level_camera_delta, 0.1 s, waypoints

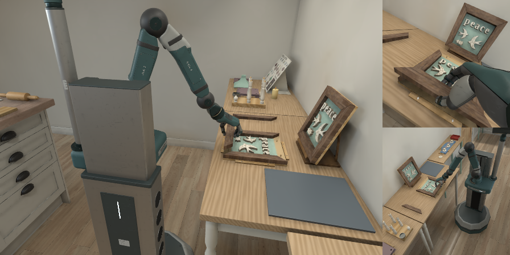R 188 510 1024, 6 94 32, 99 -1 -16, 32, tips 15 23 124, 24 70 126, 7 70 125. Base. Camera 1432, 0 42 91, 100 -1 0

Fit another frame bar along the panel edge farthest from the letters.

R495519495500500500486t503527492i498485496m499488496 B501500500
